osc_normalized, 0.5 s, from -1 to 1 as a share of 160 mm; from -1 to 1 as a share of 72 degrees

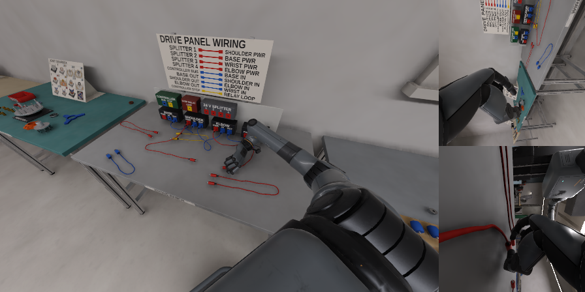R 493 -302 13, 38 67 -64, -77 61 18, 11, tips 17 27 107, 26 65 108, 6 44 74, -13 40 66. L 517 391 286, 66 41 -64, -64 75 -18, 15, tips 17 -24 123, 25 -69 125, 6 -44 75, -13 -40 66. Base. Head -31 44. Camera 121 -42 597, 62 -37 -70, -51 -86 0

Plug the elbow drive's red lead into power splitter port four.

[0.001, 0.000, -0.055, 0.000, 0.000, 0.000, 0.86, -0.005, 0.024, 0.008, -0.005, -0.024, 0.004, 0.000, -0.002, 0.007, 0.001, -0.001, 0.008, 0.000, 0.000, 0.000, 0.000, 0.000, 0.000, 0.68, 0.000, 0.000, 0.000, 0.000, 0.000, 0.000, 0.000, 0.000, 0.000, 0.000, 0.000, 0.000, 0.000, 0.000, 0.000, 0.000, 0.000]
